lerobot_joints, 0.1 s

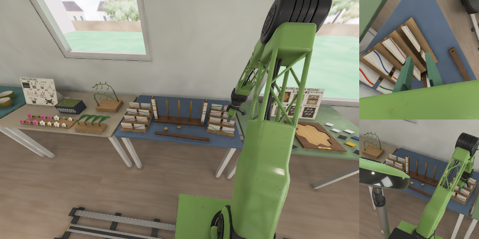R joints 10 39 117 1 24 -74, 752 -115 904, -1 0 -100, -90 44 1, 28. Torso joints 663. Base. Camera 21 204 1588, 71 8 -70, 11 -99 0
{"j1.pos": 9.5, "j2.pos": 39.4, "j3.pos": 116.6, "j4.pos": 0.5, "j5.pos": 24.4, "j6.pos": -73.7, "grip.pos": 27, "t1.pos": 662.8, "forward.pos": 0.0, "left.pos": 0.0, "turn_left.pos": 0.0}

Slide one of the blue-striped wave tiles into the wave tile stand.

{"j1.pos": 11.0, "j2.pos": 41.3, "j3.pos": 116.3, "j4.pos": 0.9, "j5.pos": 22.3, "j6.pos": -84.5, "grip.pos": 27, "t1.pos": 662.8, "forward.pos": 0.0, "left.pos": 0.0, "turn_left.pos": 0.0}
